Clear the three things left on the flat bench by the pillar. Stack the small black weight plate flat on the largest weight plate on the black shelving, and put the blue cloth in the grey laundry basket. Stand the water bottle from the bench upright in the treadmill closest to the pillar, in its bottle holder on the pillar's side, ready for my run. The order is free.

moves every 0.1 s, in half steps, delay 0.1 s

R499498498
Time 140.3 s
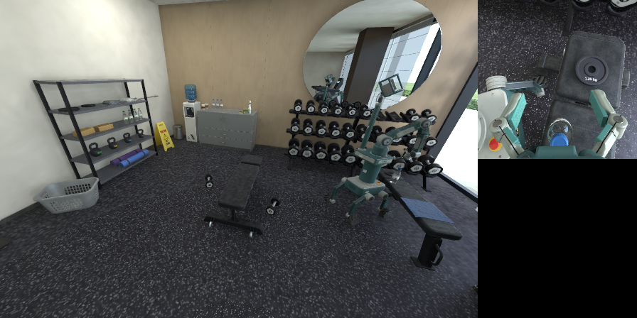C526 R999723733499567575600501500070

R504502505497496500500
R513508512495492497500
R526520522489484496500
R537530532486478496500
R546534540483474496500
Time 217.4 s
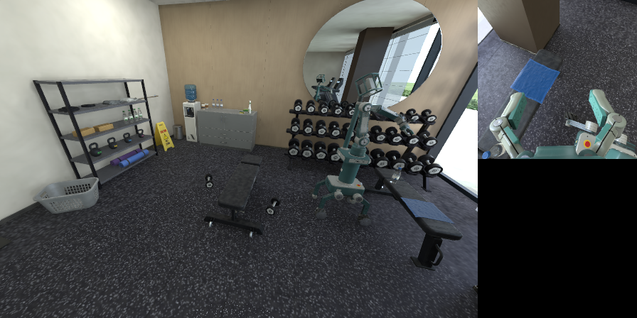C526 R925622657518558421403499477069

R567582527502478501500
R564582528503478499500
R563584530503480499500
R562584532502480501500
R562582534502480501500
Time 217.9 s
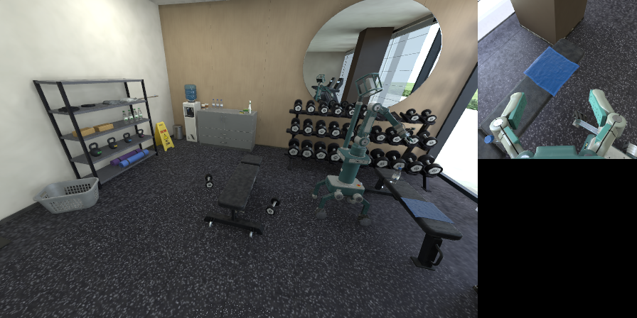C526 R943645664532559426409499459069

R561582535504478502500
R558582536503478499500
R556582540503480499500
R556584542502480501500
R555582544502480501500
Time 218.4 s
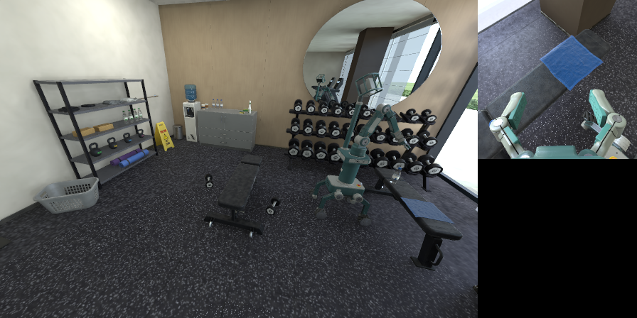C526 R959668675544561434418498443069

R552582544503480499500
R553580547503482499500
R550582548502482501500
R549582550502480501500
R547580551503482499500
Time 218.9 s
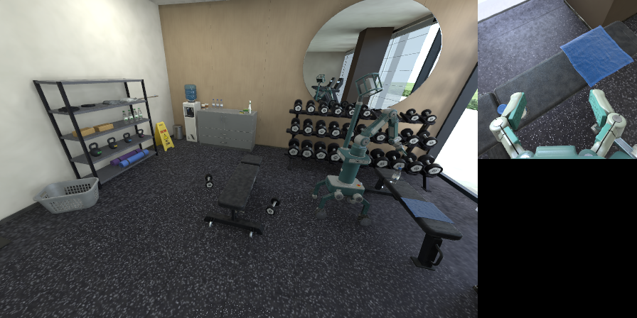C526 R973691687554562443428498430069

R545580554503482499500
R543578554501482498500
R543580554500482500500
R545582554502482501500
R545580554503482499500
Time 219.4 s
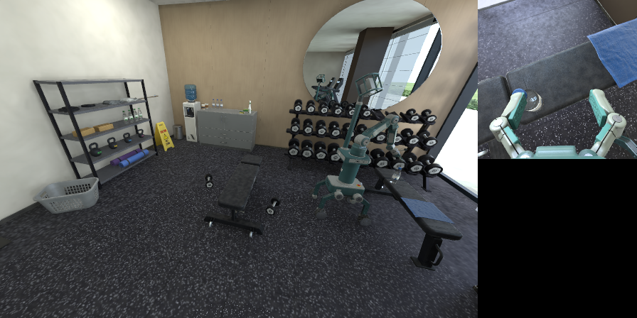C526 R987717704562563454442499419069

R543580554503482499500
R541576553502484501500
R539570549502484501500
R530552539503488499500
R520532523501492498500
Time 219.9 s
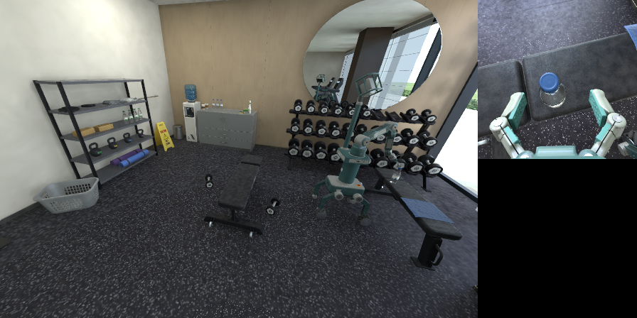C526 R997736717567565464453499412069

R510514511
hold
hold
R499494497
hold
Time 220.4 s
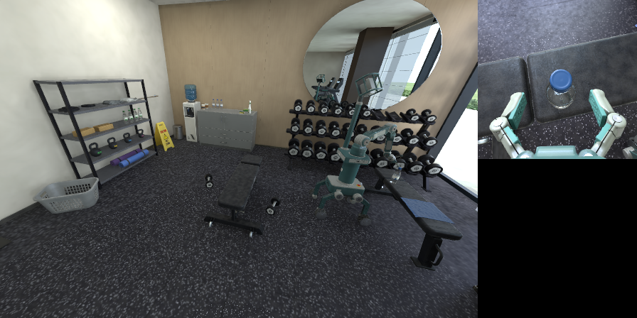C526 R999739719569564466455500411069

hold
R501496498
R503494499
hold
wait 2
R508506493502500501496
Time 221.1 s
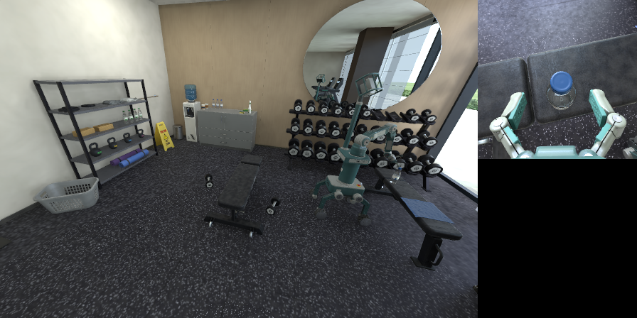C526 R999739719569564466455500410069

R518518486502500501490
R521526483
R523526484500500500495
R522522486
R518518486
